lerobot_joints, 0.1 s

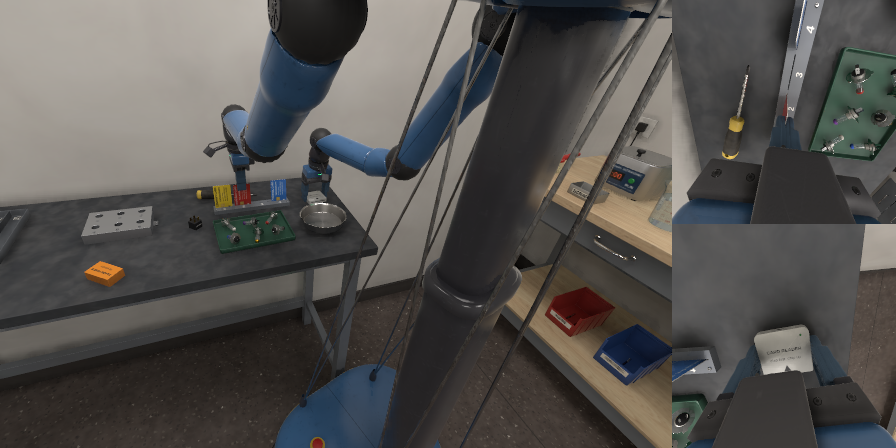R joints -8 19 71 -2 -83 18, 579 -156 15, 14 -2 -99, -18 -98 0, 69. L joints -12 41 48 0 -89 -94, 648 91 84, 0 -1 -100, -96 27 0, 0. Torso joints 786. Base. Camera -306 490 608, 63 -55 -54, -61 -79 8
{"right_j1.pos": -7.8, "right_j2.pos": 19.3, "right_j3.pos": 71.4, "right_j4.pos": -2.4, "right_j5.pos": -83.2, "right_j6.pos": 18.1, "right_grip.pos": 74, "left_j1.pos": -12.2, "left_j2.pos": 40.9, "left_j3.pos": 48.1, "left_j4.pos": 0.3, "left_j5.pos": -89.3, "left_j6.pos": -93.6, "left_grip.pos": 0, "t1.pos": 785.7, "forward.pos": 0.0, "left.pos": 0.0, "turn_left.pos": 0.0}

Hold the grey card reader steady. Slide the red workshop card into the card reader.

{"right_j1.pos": -7.8, "right_j2.pos": 19.3, "right_j3.pos": 71.3, "right_j4.pos": -2.3, "right_j5.pos": -83.1, "right_j6.pos": 18.1, "right_grip.pos": 63, "left_j1.pos": -12.2, "left_j2.pos": 41.0, "left_j3.pos": 48.1, "left_j4.pos": 0.3, "left_j5.pos": -89.2, "left_j6.pos": -93.6, "left_grip.pos": 0, "t1.pos": 785.7, "forward.pos": 0.0, "left.pos": 0.0, "turn_left.pos": 0.0}
